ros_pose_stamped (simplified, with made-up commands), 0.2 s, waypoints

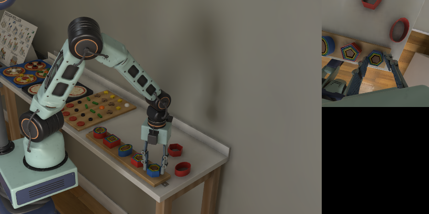R 377 -157 48, 0 1 -100, 62 -78 -1, 53. Base. Camera -331 -1152 968, 52 71 -48, 82 -57 5
pose: {position: {x: 0.3767, y: -0.1574, z: 0.0481}, orientation: {x: -0.944, y: -0.331, z: -0.001, w: 0.004}}
gripper: {position: 0.0529}
base: {forward: 0.0000, left: 0.0000, turn_left: 0.000}

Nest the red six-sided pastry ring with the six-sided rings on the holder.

pose: {position: {x: 0.3799, y: -0.1558, z: 0.0691}, orientation: {x: -0.944, y: -0.331, z: -0.001, w: 0.003}}
base: {forward: 0.0000, left: 0.0002, turn_left: 0.000}
